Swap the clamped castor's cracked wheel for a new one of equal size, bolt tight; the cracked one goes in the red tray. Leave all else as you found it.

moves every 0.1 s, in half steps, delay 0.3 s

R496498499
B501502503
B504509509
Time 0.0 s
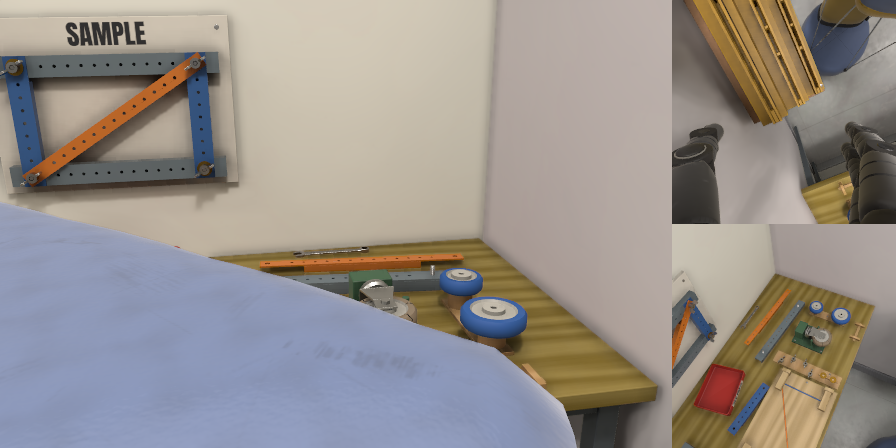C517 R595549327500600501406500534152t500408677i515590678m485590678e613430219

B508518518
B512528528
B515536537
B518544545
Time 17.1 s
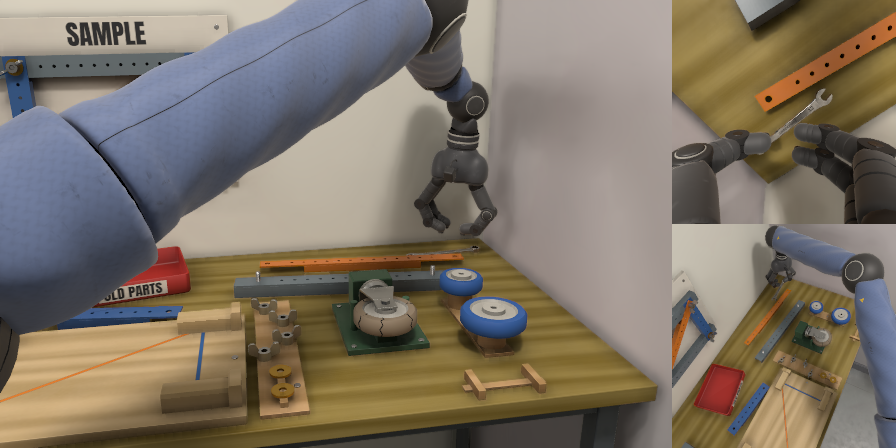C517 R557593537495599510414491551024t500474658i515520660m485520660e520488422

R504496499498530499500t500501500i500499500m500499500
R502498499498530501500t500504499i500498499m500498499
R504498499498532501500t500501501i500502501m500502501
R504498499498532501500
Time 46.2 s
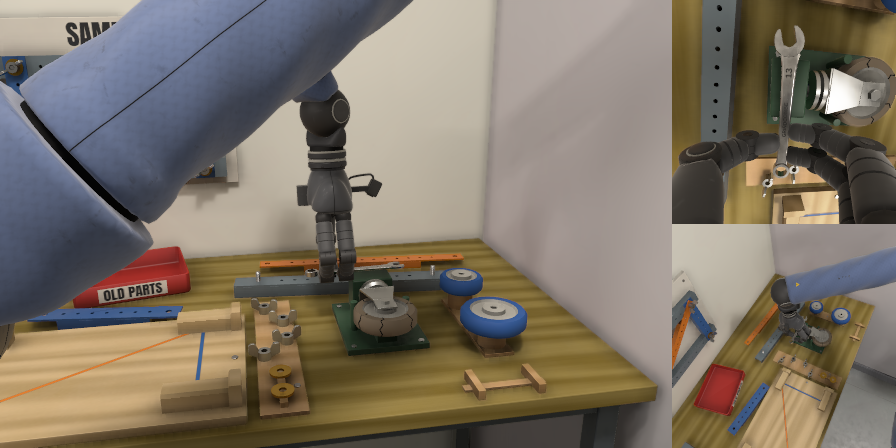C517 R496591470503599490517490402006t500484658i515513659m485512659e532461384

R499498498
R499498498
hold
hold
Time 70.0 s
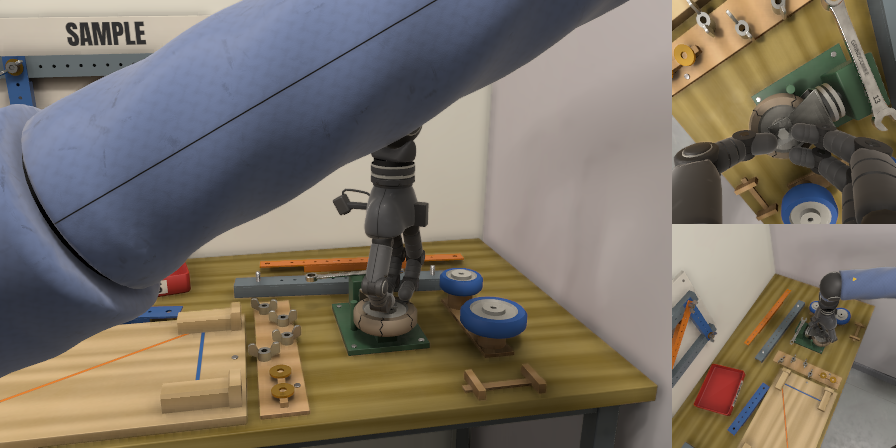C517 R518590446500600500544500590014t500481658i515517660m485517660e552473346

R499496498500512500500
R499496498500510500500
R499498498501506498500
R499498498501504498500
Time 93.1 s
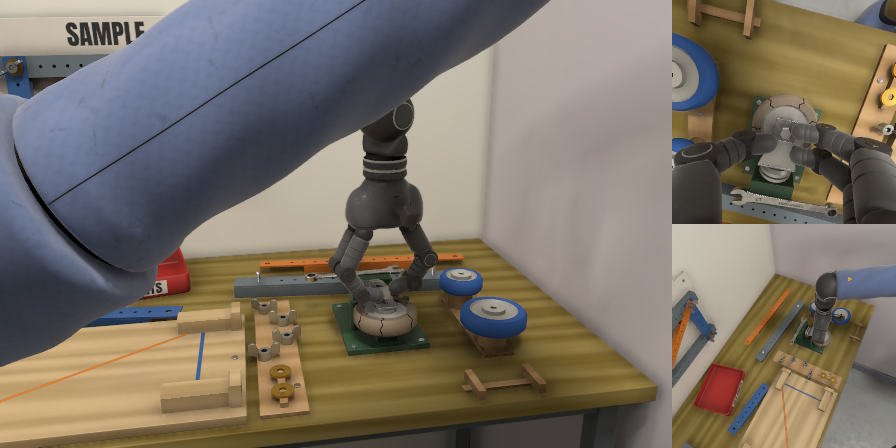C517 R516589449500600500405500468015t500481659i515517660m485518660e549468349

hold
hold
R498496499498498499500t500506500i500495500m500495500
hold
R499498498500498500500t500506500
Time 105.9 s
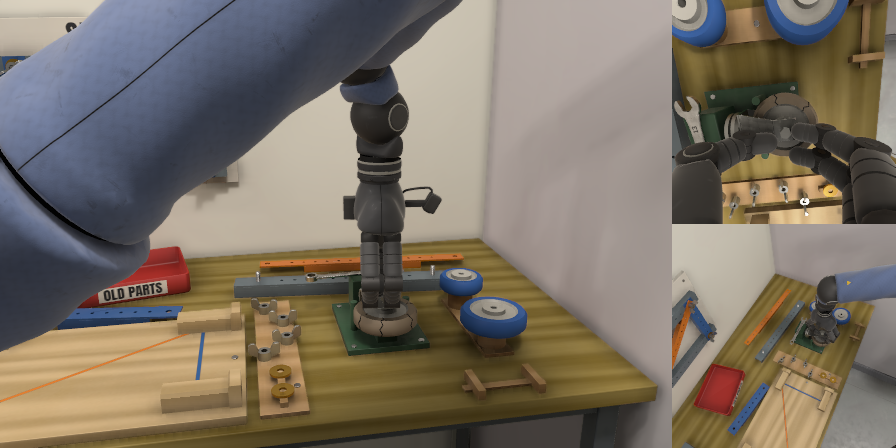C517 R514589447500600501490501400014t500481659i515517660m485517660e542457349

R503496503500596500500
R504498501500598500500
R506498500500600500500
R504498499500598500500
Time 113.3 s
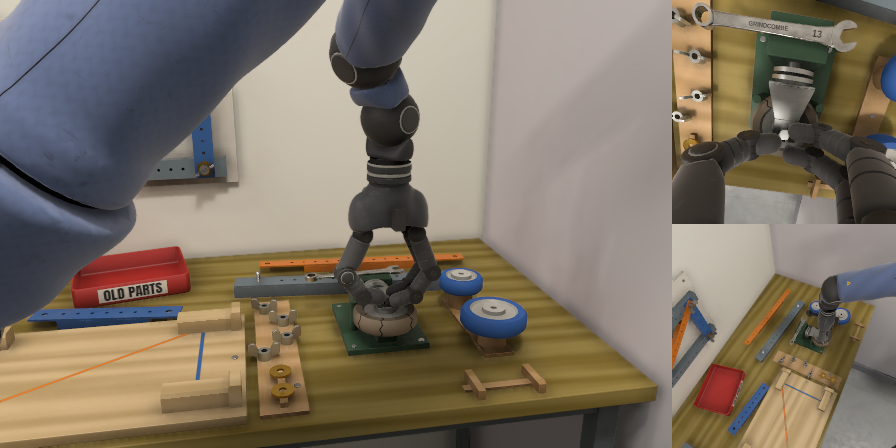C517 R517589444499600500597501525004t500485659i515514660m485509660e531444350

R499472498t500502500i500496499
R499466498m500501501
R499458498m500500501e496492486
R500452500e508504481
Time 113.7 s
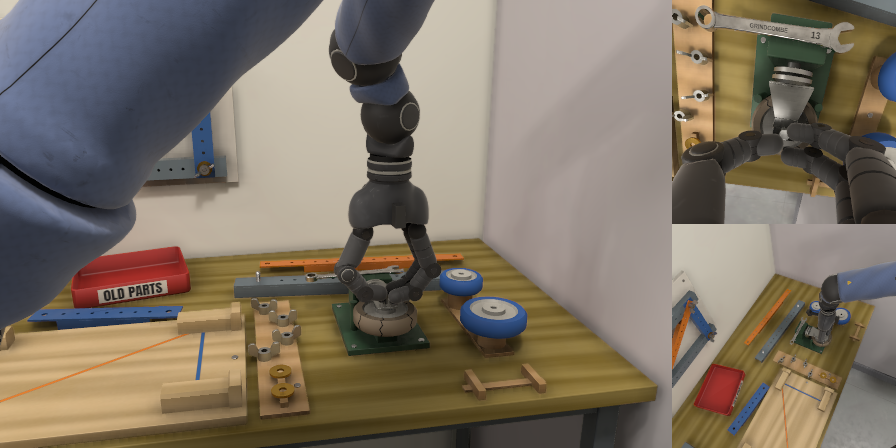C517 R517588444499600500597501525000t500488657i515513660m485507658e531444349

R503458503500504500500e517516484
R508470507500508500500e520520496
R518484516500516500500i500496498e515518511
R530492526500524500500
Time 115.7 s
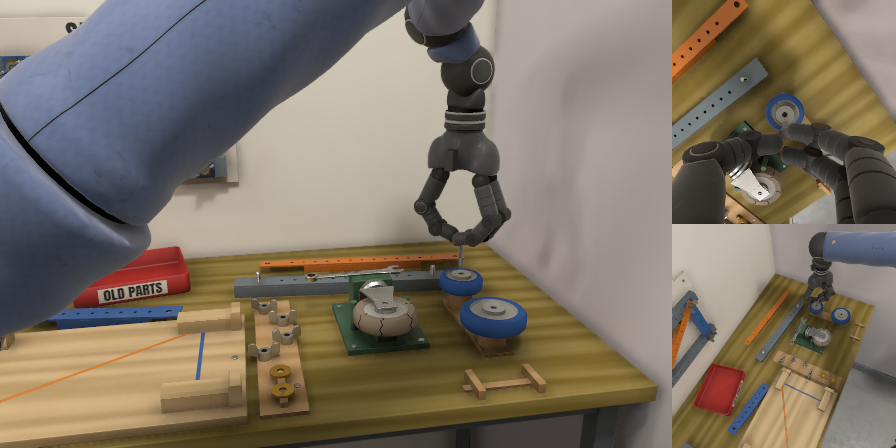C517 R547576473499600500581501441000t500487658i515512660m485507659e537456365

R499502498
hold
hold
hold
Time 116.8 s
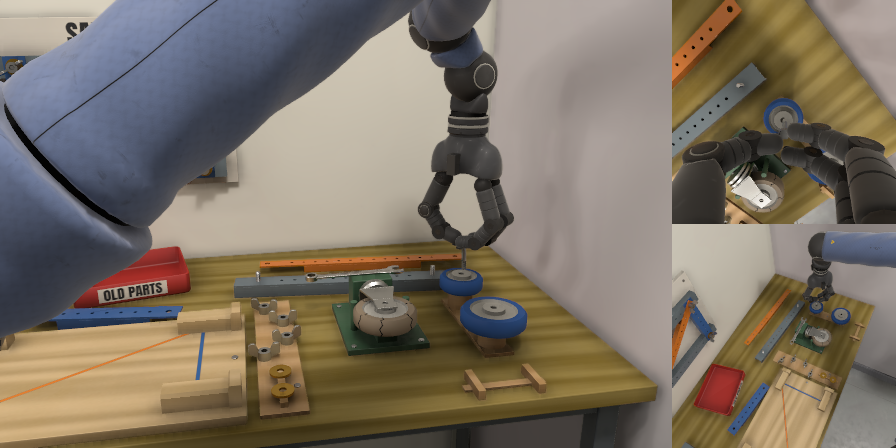C517 R548578474499600500579501439000t500487658i515512660m485507659e537457366

R497498497
R497498497
hold
hold
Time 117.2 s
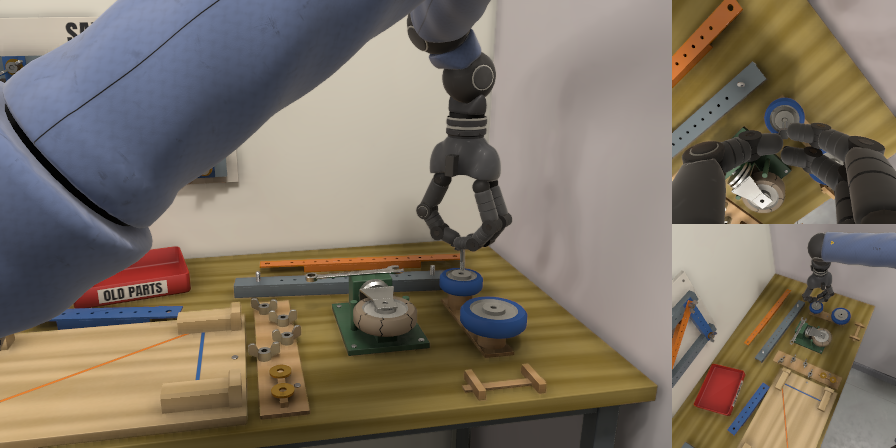C517 R548578474499600500579500439000t500487658i515512660m485507659e537457366

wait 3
R499496498499500502500
R501496498499500504500
R501498498498500506500
R501500498498502506500
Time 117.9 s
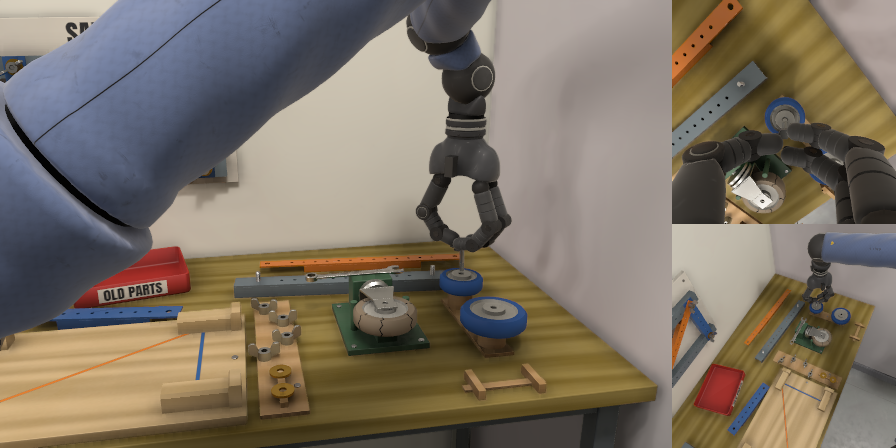C517 R548579474499600500579501439000t500487658i515512660m485507659e537458366

R501504498499502504500
R501508498499500502500
R499512498
R497514497
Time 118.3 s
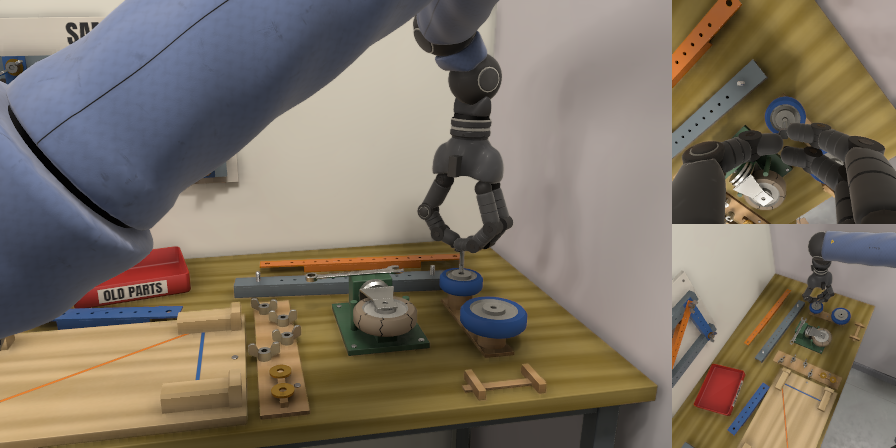C517 R548579474495600499578503438000t500487658i515512660m485507659e538459367

R497516497
R499516498
R501514498
R499510498
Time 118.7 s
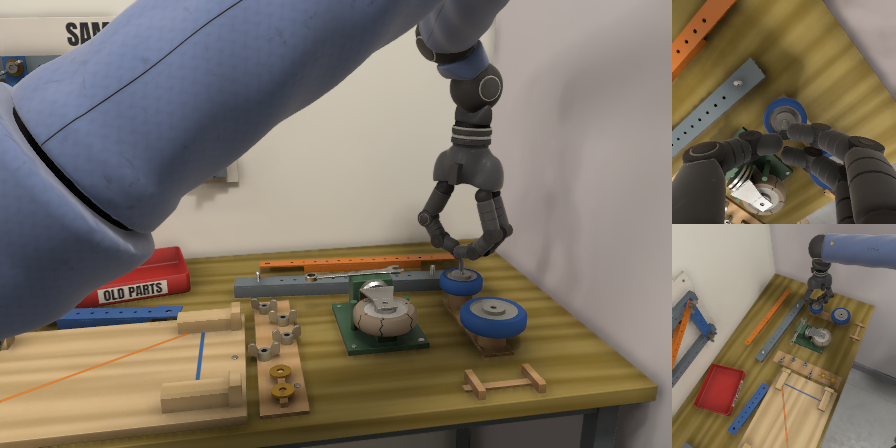C517 R548583474495600498579503438000t500487658i515512660m485507659e539460368

R499506498
R499504498
hold
hold
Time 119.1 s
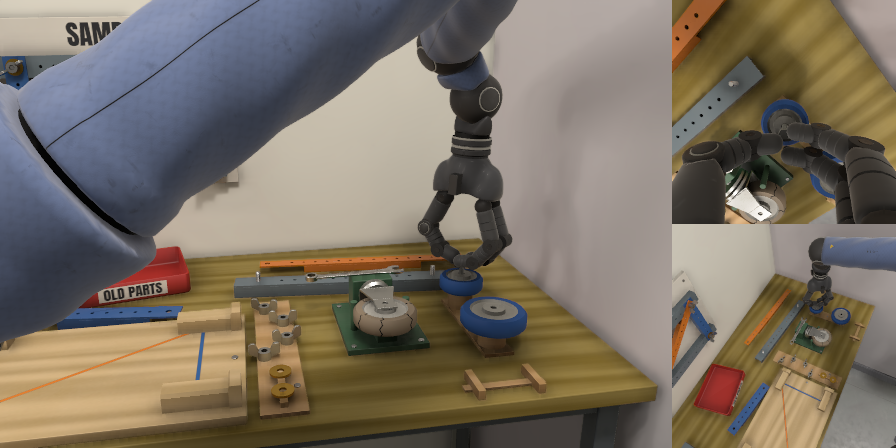C517 R548586474495600498579503438000t500487658i515512660m485507659e540462369

hold
Rt500501500i500498499
Rt500500501i500499500
Rt500498500i500502500m500502500
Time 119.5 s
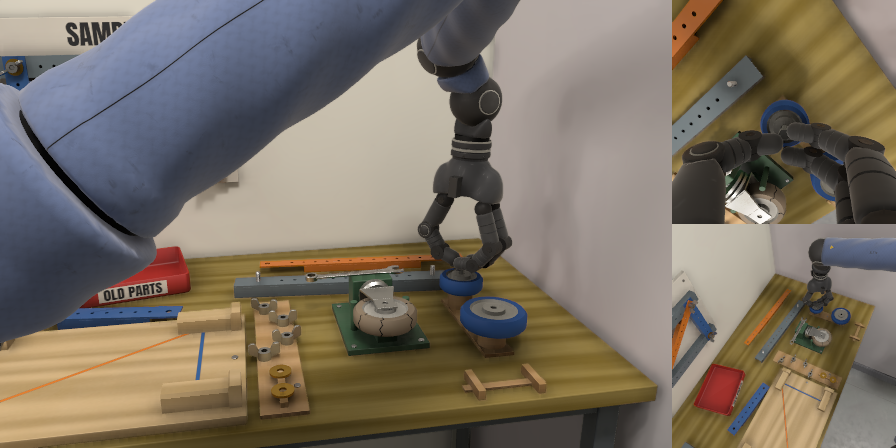C517 R548587474495600498579503438000t500487658i515512660m485507659e540463369

Rt500497500i500503500m500503500
Rt500496499i500504499m500505500
Rt500494500i500505500m500509501
Rt500496500
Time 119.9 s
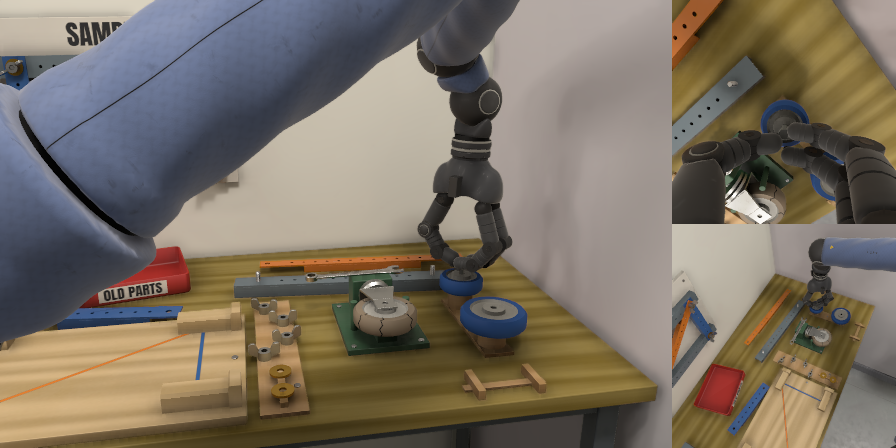C517 R548587474495600498579503438003t500486659i515514661m485508659e540463369

Ri500502500m500506501
hold
hold
hold
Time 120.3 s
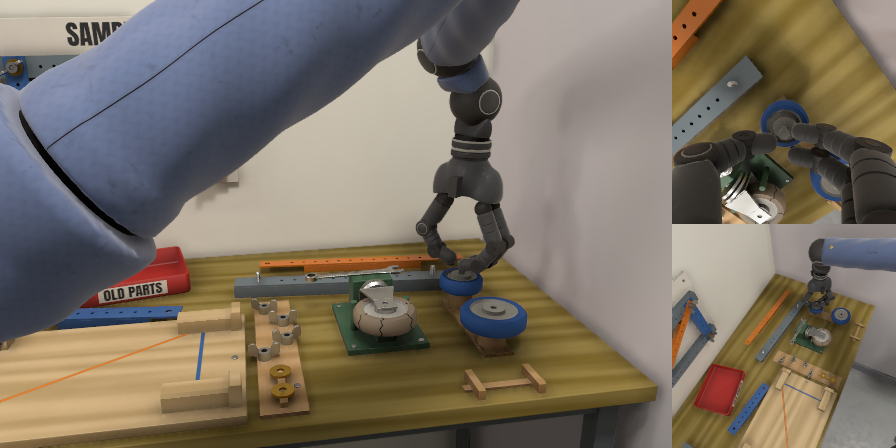C517 R548587474495600498579503438014t500481658i515518661m485516660e540463369

hold
R499486498t500492500i500508500m500508500
R499476498t500484501i500516500m500516500
R495470496500504500500t500481507i500523512m500523512
R492470493500510500500t500477517i500522516m500522516
R487476488500522500500t500474516i500526515m500526515
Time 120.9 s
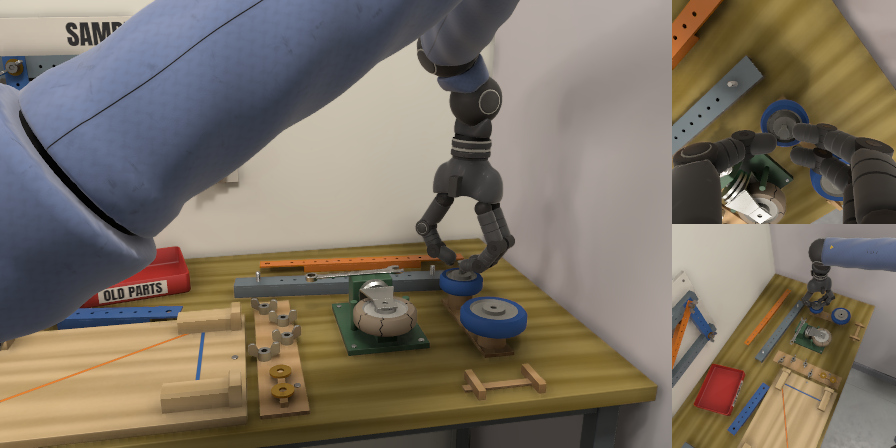C517 R548586474495600498579503438018t500479658i515520660m485520660e540463369

R482486482501534498500t500473510i500525507m500526507
R479494479501540498500i500519503
R477496480501540498500e525528480
R477496480500540500500t500496499i500504500
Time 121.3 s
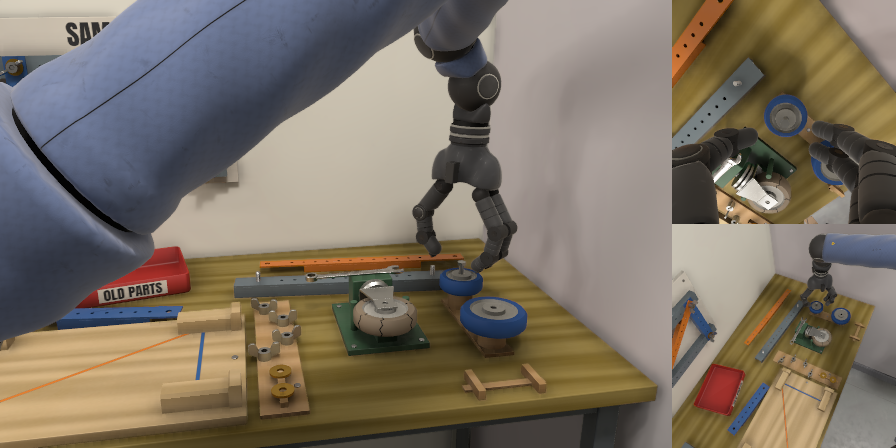C517 R547581473495600499573503432075t500451674i515548676m485548675e540461366

R477496480500542500500
R477498478498542499500
R477496478499542498500
R477496480499540498500
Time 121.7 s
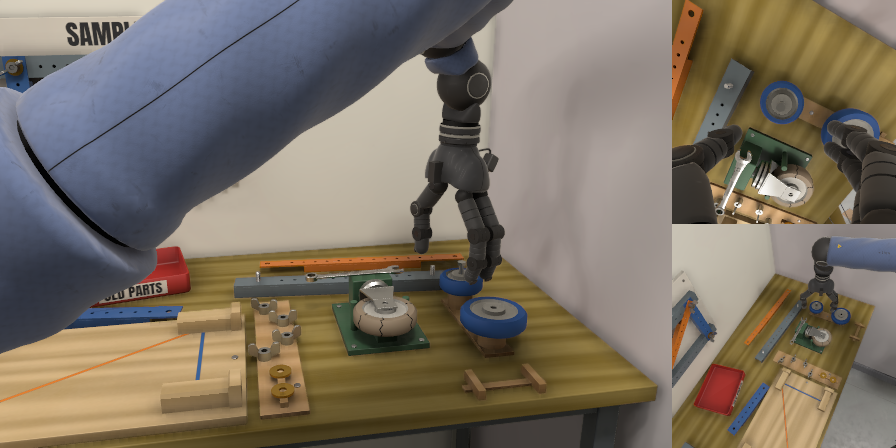C517 R542580469496600501549503413111t500433677i515567679m485566678e544465360

R477496480500540500500
R477498480500542500500e497490491
R477498478498542499500e489478495
R475494478499540498500e498494493
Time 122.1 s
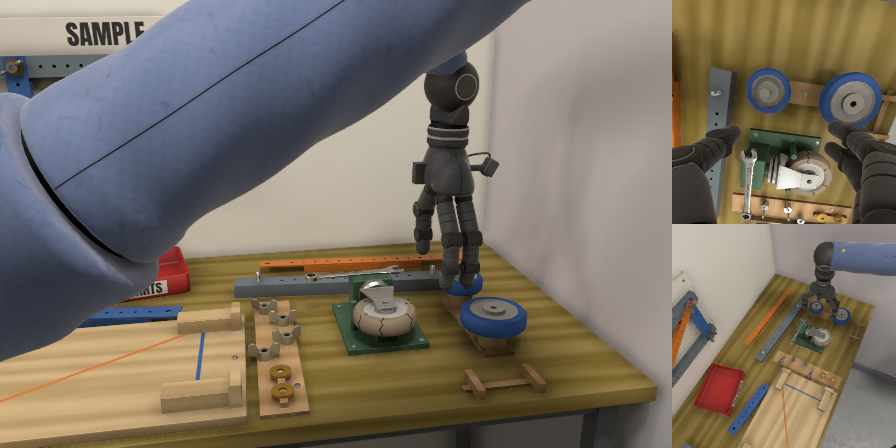C517 R538580465497600502520502402113t500432676i515567678m485567678e547467356

R477496478500540500500e509514490
R479498479500542500500
R479498481498542499500
R477496480498540499500e492484498
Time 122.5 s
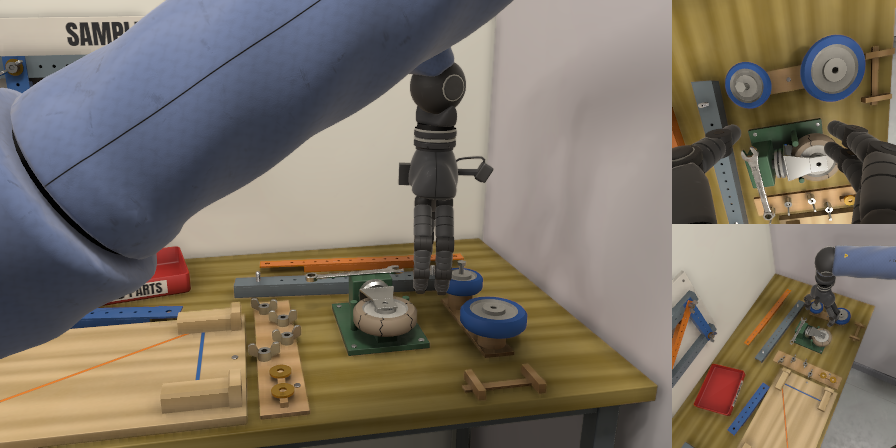C517 R533580461498600502489502401113t500432676i515567678m485567678e547465353

R475496480498540499500e485474495
R475494478499542498500e495490494
R479498481500542500500e508510494
R481498481500542500500e511514493
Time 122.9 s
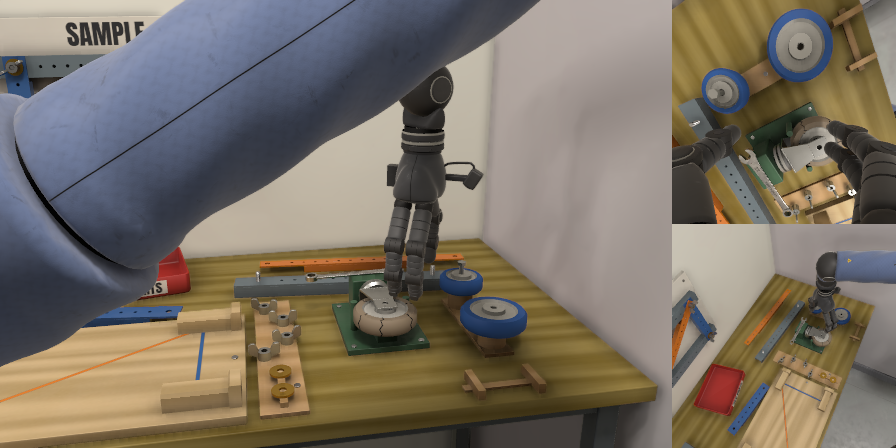C517 R529581457499600502459501409113t500432676i515567678m485567678e547465350

R477498478498540499500
R477496480498540499500
R477494480500542500500e497492495
R479496481500540500500e485474495
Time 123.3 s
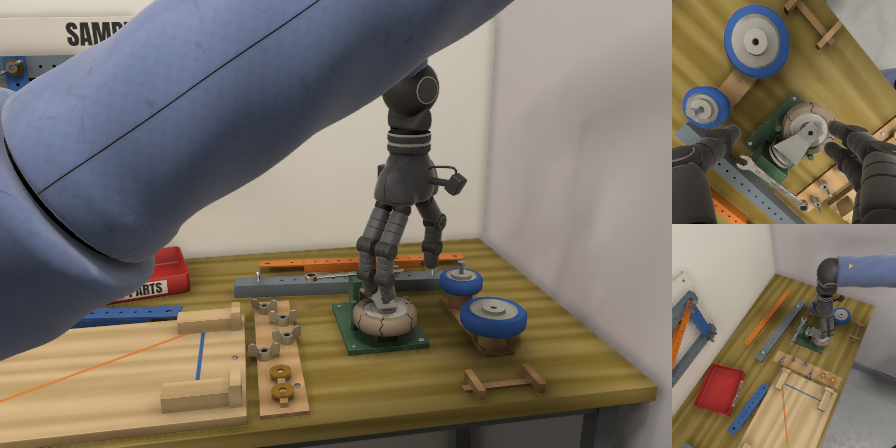C517 R524581453500600502433501426113t500432676i515567678m485567678e547464348

R479498479498536499500e490484497
R482502484499530502500e502504499
R487504488499524502500e509512499
R490506491499516502500
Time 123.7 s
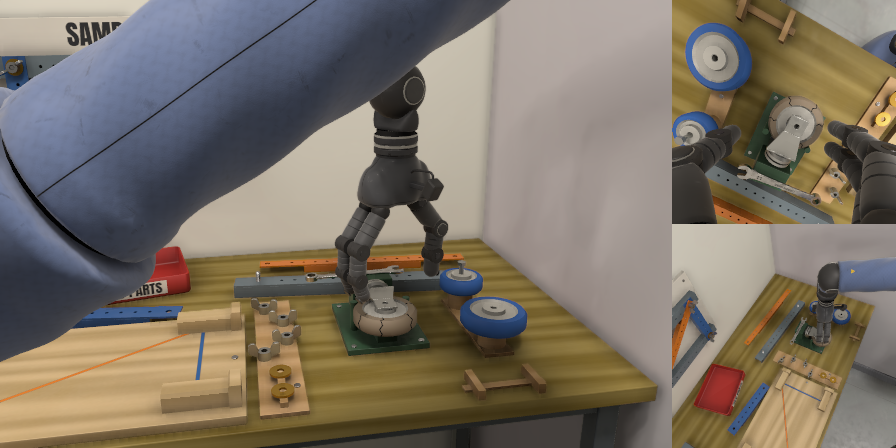C517 R519580449501600501413501450113t500432676i515567678m485567678e546461346

R494506494500510500500
R495506496500506500500
R497506497
hold
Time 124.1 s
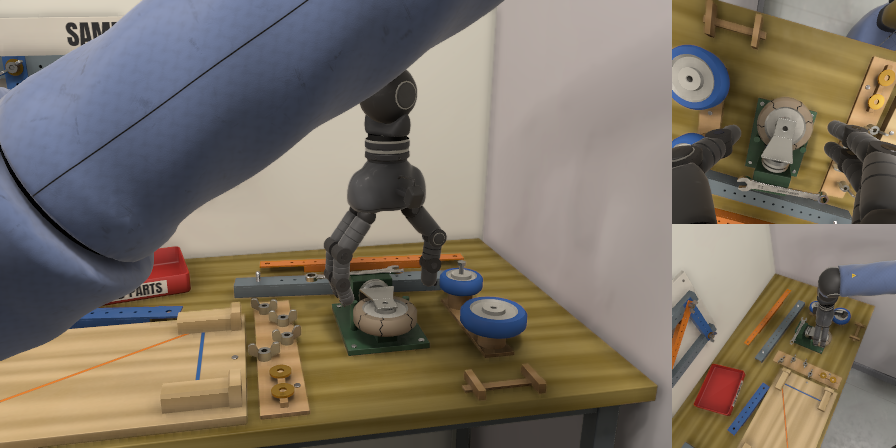C517 R516582447500600500406500467113t500432676i515567678m485567678e546462345

hold
hold
hold
hold
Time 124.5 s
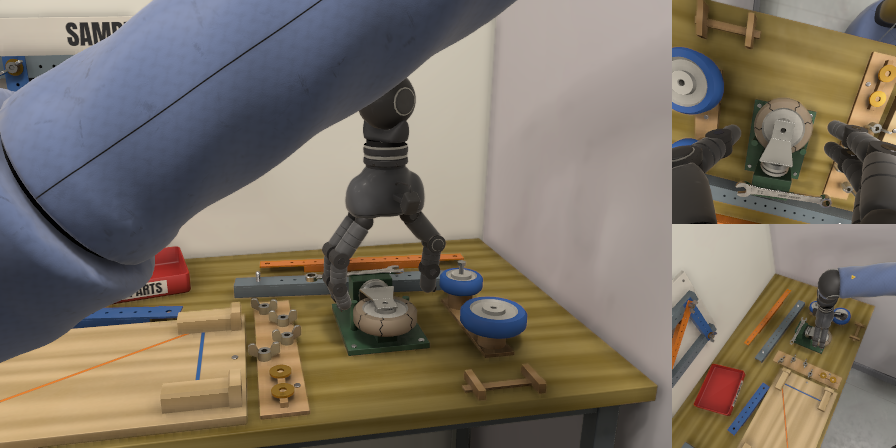C517 R516584446500600500405500469113t500432676i515567678m485567678e547463346

R499506498
R498516499
R498524499
R498526499
R499522498
R499518498
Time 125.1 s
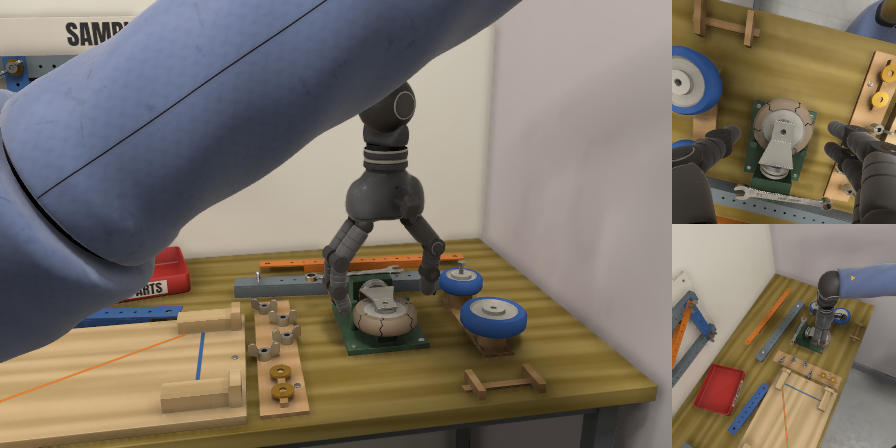C517 R516586447500600500405500469113t500432676i515567678m485567678e547464347

R499514498
R499510498
R499506498
R499504498
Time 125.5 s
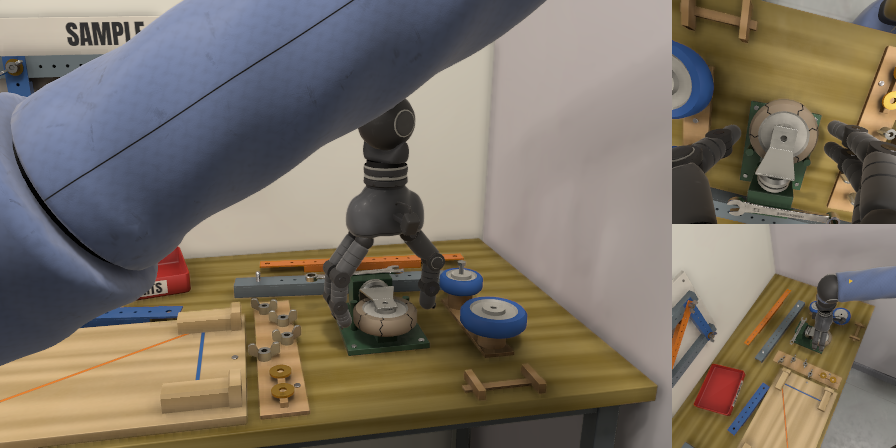C517 R516591447500600500405500469113t500432676i515567678m485567678e549467348

hold
hold
hold
Rt500508500i500496499m500494500
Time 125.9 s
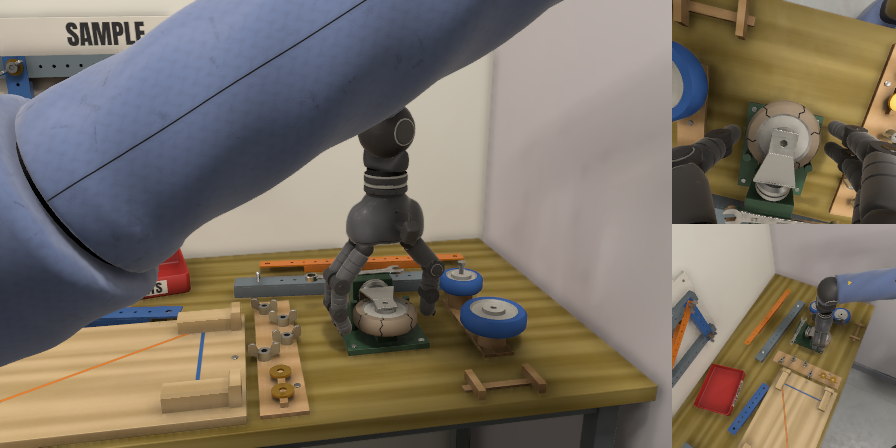C517 R516594447500600500405500469113t500432676i515567678m485567678e550468349

hold
Ri500495500m500494500
Rt500501500i500494500m500494500
Ri500494500m500494500
Rt500501500i500494500m500494500
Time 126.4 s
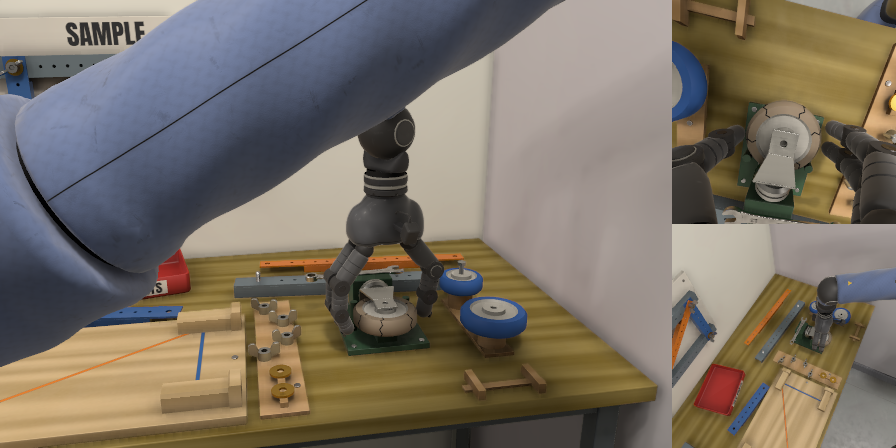C517 R516594447500600500405500469102t500438676i515563678m485562678e550469349

Rt500503500i500494500m500494500
Rt500504500i500494500m500494500
Rt500504500i500494500m500494500
Rt500504500i500495500m500495500
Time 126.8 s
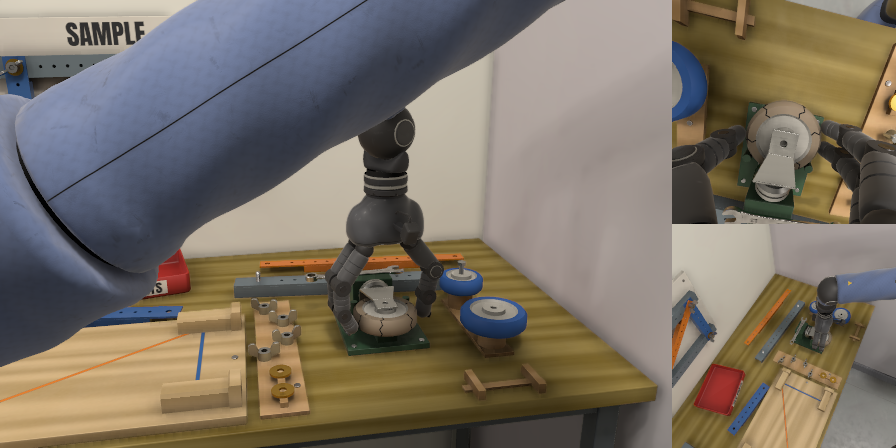C517 R516594447500600500405500469095t500439676i515557678m485555678e550469349

Rt500499500i500495500m500500501
Rt500504500i500497500m500497500
Rt500512500i500491500m500490500
Rt500521499i500486499m500484499
Rt500521498i500484498m500484498
Rt500522498i500483498m500483498
Rm500482498
Rt500522498
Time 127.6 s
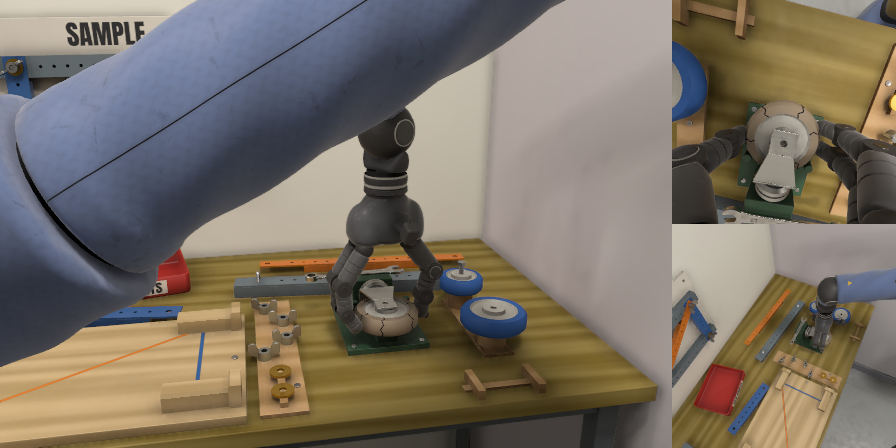C517 R516594447500600500405500469084t500444677i515550678m485550678e550469349

hold
R498496493
R500494485
R504494474
R504494466
R505494456
R507496444
R509494442
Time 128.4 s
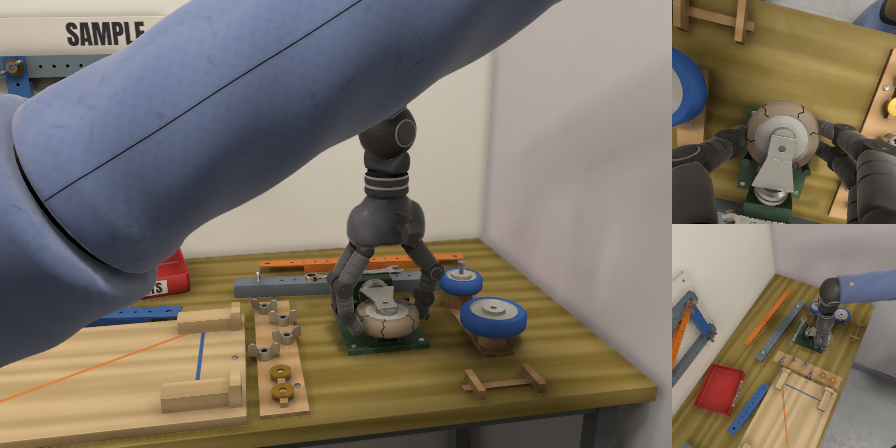C517 R517593444500600500405500469084t500444677i515550678m485550678e550468346

R507490450
R505478464
R500464479
R498446493
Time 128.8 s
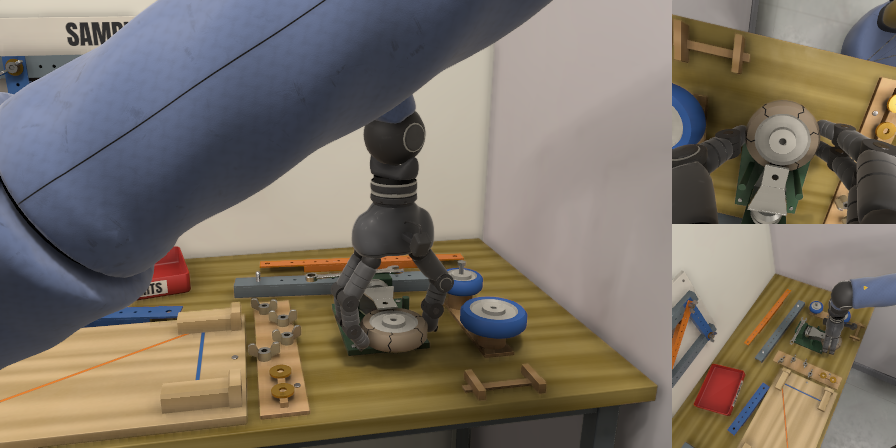C517 R518593433500600500405500469084t500444677i515550678m485550678e549465336

R496434499
R488436505500502500500
R478450512
R461468524498504499500
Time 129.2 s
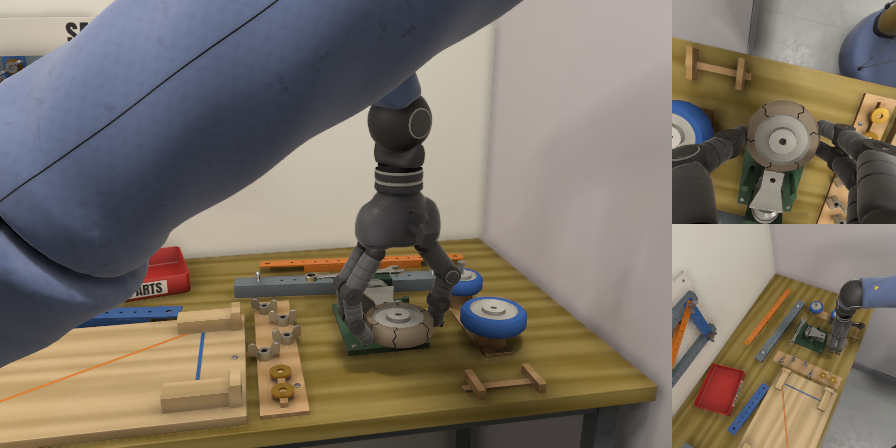C517 R519586429500600500405500469084t500444677i515550678m485550678e547461329

R445484535498504499500
R430494543500506500500
R418498548500506500500e497506579
R413498551500508500500e490504587
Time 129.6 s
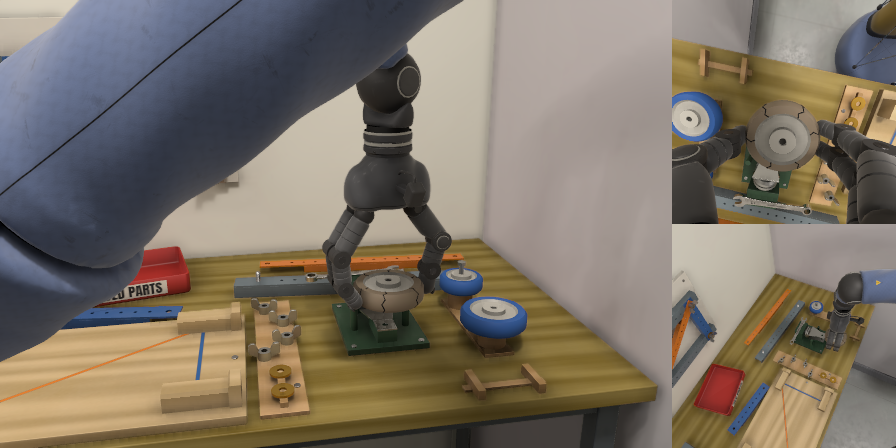C517 R514576431500600500404500471084t500444677i515550678m485550678e544457330

R413498553502508501500e486504586
R413496551502506501500
R413496551501506502500
R415496553501508502500
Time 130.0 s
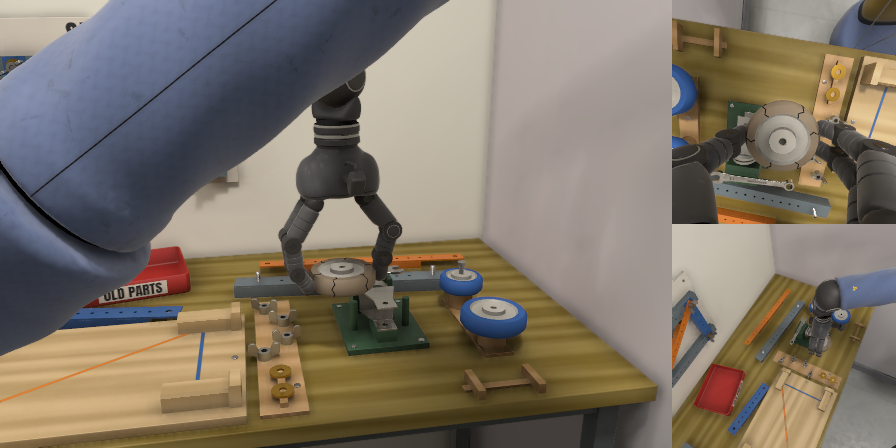C517 R498576442501600499403501476084t500444677i515550678m485550678e542456347

R415496553501508502500
R410496554502508501500
R410496554502506501500
R408496555502506501500e438480579
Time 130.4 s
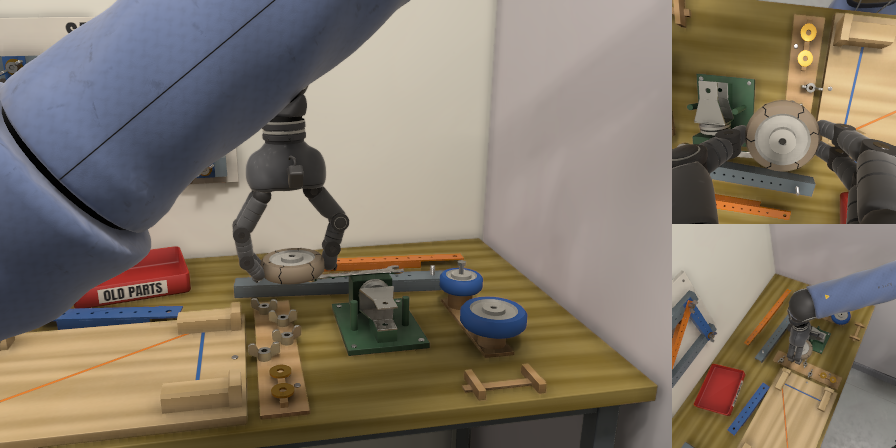C517 R480576453501600500402501481084t500444677i515550678m485550678e536455366

R407496557501508502500e435482576
R407496557501508502500
R409494558503508503500
R407494557504508501500e442506574
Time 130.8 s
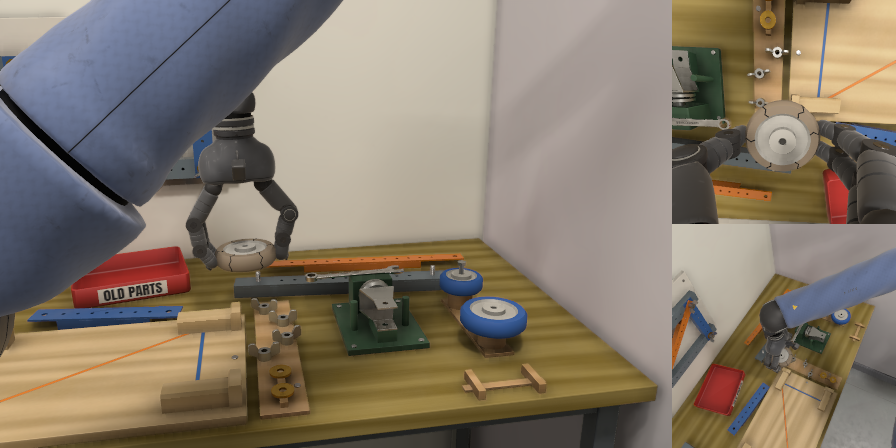C517 R460576466501600499401501486084t500444677i515550678m485550678e522450384

R408496555502508501500e451522579
R407496557502508501500e452530582
R408496560501508502500e454538582
R410496556501506502500e457546579
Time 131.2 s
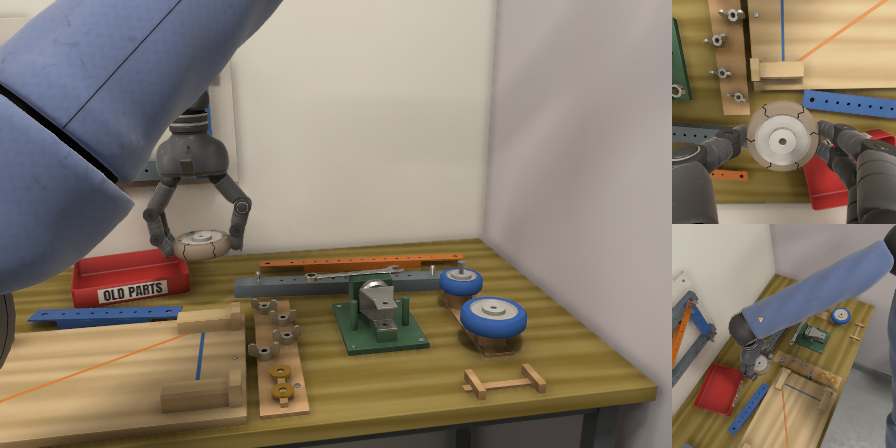C517 R440576478501600500400501492084t500444677i515550678m485550678e506447400

R418496550502506501500e454538569
R426496544502506501500e458538562
R429496541502506501500e456532555
R437504535502504501500e452524546
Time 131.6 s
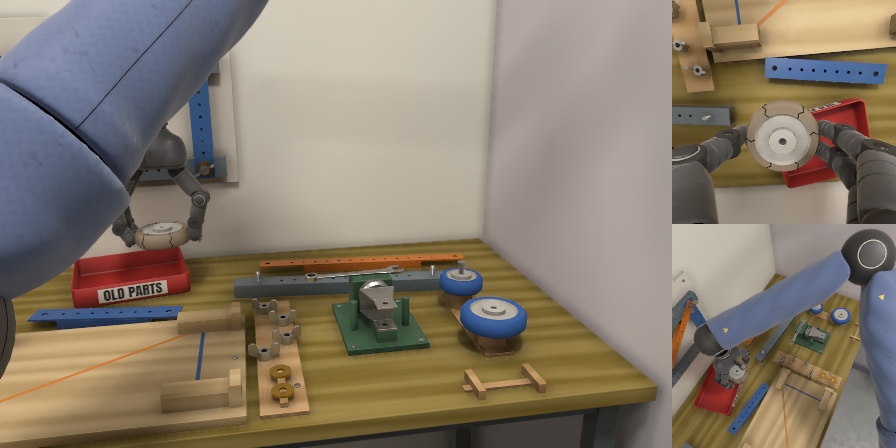C517 R420576491501600499400501498084t500444677i515550678m485550678e495454418

R449514530502504501500e455516537
R463526520
R478534512502502501500
R488534505
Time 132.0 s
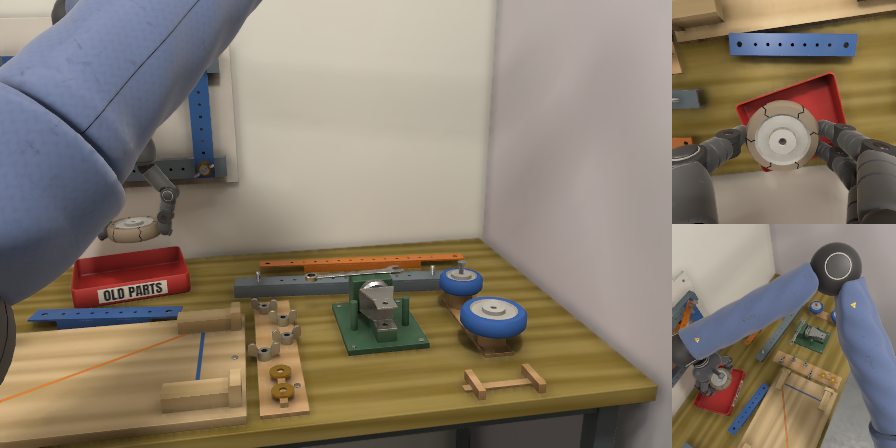C517 R405576500501600499400501502084t500444677i515550678m485550678e484459429

R496528501
R499518498
R499506498
R499498498
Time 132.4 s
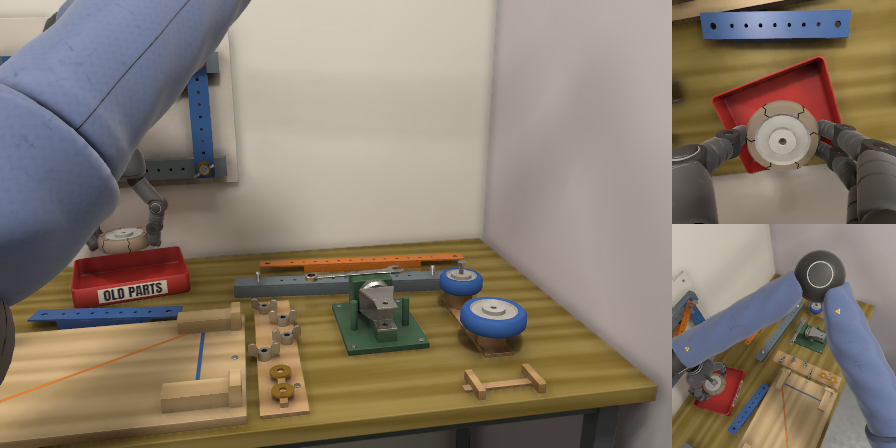C517 R399584504501600500400501504084t500444677i515550678m485550678e478462434

hold
hold
R504508495
R507522492499500502500
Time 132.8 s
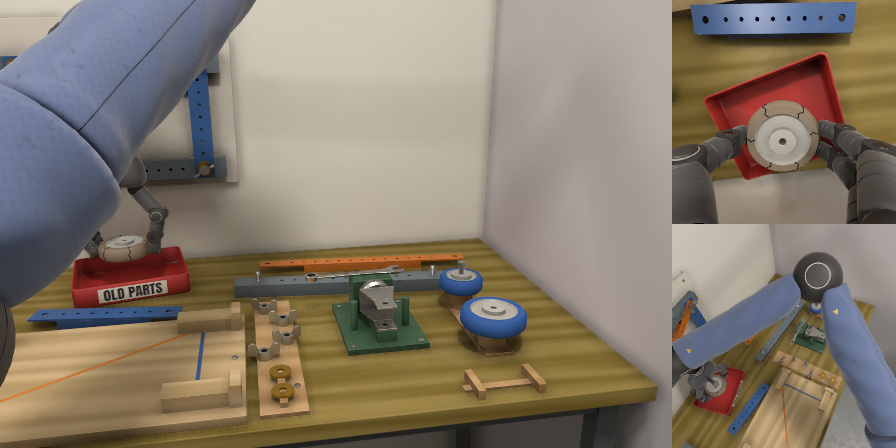C517 R399587504501600500400501504084t500444677i515550678m485550678e478463435

R507536492
R504542493
R501540496
R499530498
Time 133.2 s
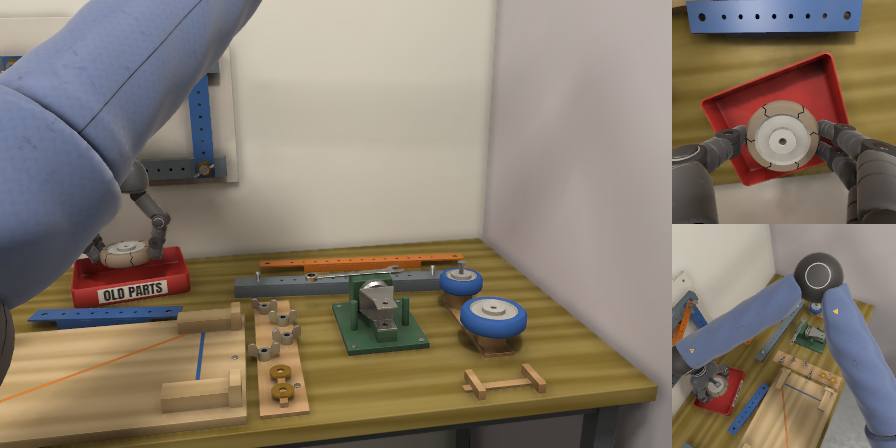C517 R400590503500600500400500504084t500444677i515550678m485550678e479465436

R499520498
R499514496
R499510498
R499508498
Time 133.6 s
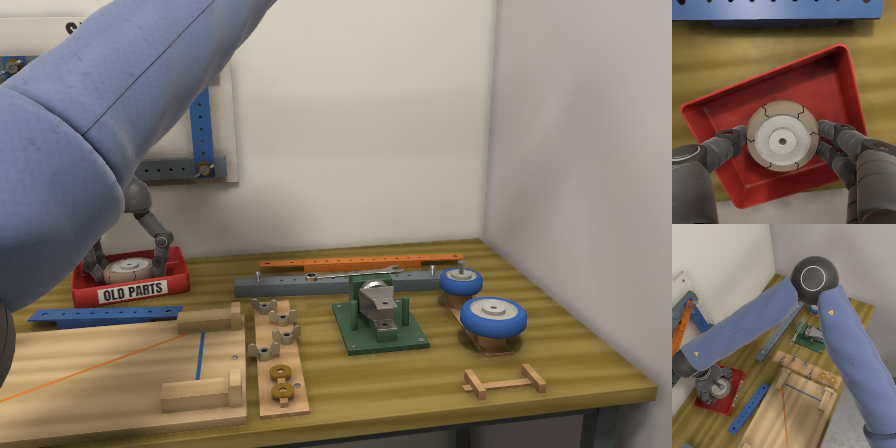C517 R401599503500600500400500504084t500444677i515550678m485550678e480469438

hold
hold
R501502498t500511500i500492500m500491500
R501498498t500501500i500500501m500499500
